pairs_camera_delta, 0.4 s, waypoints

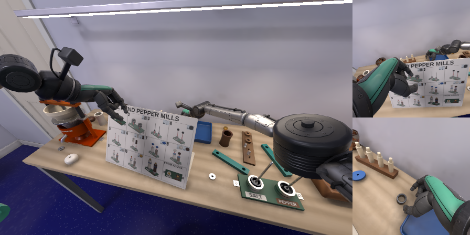R 27 40 702, -36 75 55, -4 -61 79, 31, tips 15 15 124, 15 79 125, 6 43 74, -10 40 66, -22 39 59. L -182 -13 398, 48 71 51, -5 60 -80, 14, tips 15 -26 124, 15 -67 126, 6 -43 74, -10 -40 66, -22 -39 60. Base. Camera 505, -2 -80 -61

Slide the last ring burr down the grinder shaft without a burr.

R: position x=+0 y=+0 z=+0 rotation rx=-0.4 ry=+0.0 rz=+0.0 grip=-1 thumb thumb_x=+0 thumb_y=+0 thumb_z=+0 index index_x=+0 index_y=+0 index_z=+0 middle middle_x=+0 middle_y=+0 middle_z=-1 ring ring_x=+0 ring_y=+0 ring_z=+0 little little_x=+1 little_y=+0 little_z=+0 | L: position x=-10 y=+0 z=+4 rotation rx=+0.0 ry=-0.3 rz=+0.0 grip=-1 thumb thumb_x=+0 thumb_y=-1 thumb_z=-1 index index_x=+0 index_y=+0 index_z=+0 middle middle_x=+0 middle_y=+0 middle_z=+0 ring ring_x=+0 ring_y=+0 ring_z=+0 little little_x=+1 little_y=+0 little_z=+0 | base forward=+0 left=+0 turn_left=+0.0
